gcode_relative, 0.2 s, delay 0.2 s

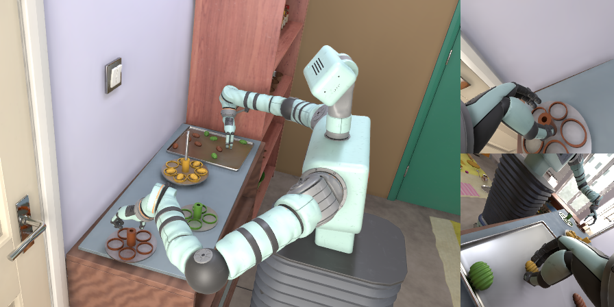R 444 -484 31, -8 -1 -100, -22 98 1, 20, tips 13 22 105, 18 56 105, 3 55 106. L 551 208 86, 7 -35 -93, -98 -21 0, 45, tips 13 -10 104, 18 -68 106, 4 -68 105. Base. Camera 94 1142 948, 18 -85 -50, -95 -27 12

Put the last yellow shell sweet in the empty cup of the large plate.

T1 G91 G1 X0.1 Y-0.6 Z4.3 A0.0 B0.0 C0.0 S2.8
T1 M100 (thumb) 0.0 2.0 -0.8
T1 M100 (index) -0.4 -1.0 -0.7
T1 M100 (middle) -0.1 2.4 -0.6
T2 G91 G1 X0.0 Y0.0 Z0.0 A0.0 B0.0 C0.0 S45.3
